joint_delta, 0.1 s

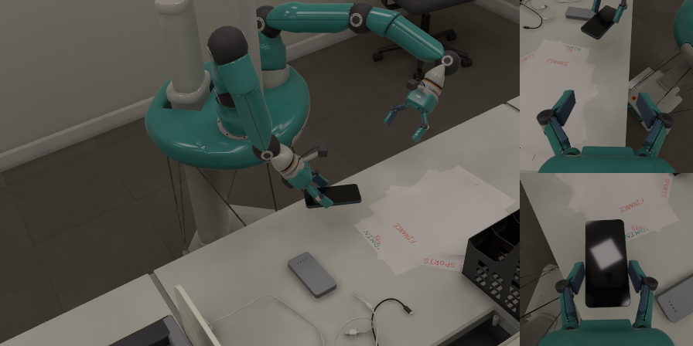R joints 55 17 144 106 28 -2, 348 -367 107, 61 20 -77, 31 -95 0, 71. L joints -18 77 41 28 86 66, 524 -135 160, -48 -60 -65, -78 62 0, 96. Torso joints 541. Camera 581 -1623 1276, -24 72 -65, 97 25 -8

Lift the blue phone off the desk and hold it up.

R417509479438475559489 L499503495500500500500
